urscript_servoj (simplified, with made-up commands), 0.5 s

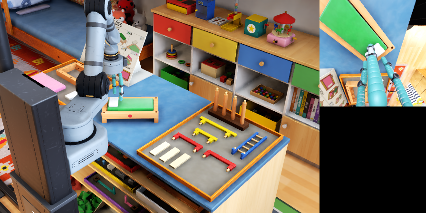R joints -24 -12 24 126 -9 35 72, 446 238 102, 0 0 -100, -71 -70 -1, 60. Torso joints 735. Base. Camera -578 -1011 1106, 61 57 -55, 69 -73 1
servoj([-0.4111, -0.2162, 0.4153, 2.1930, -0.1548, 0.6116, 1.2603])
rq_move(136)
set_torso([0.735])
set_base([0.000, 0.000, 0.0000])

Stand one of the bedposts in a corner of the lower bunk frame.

servoj([-0.2899, -0.1501, 0.3849, 2.1167, -0.3844, 0.6168, 1.1577])
rq_move(173)
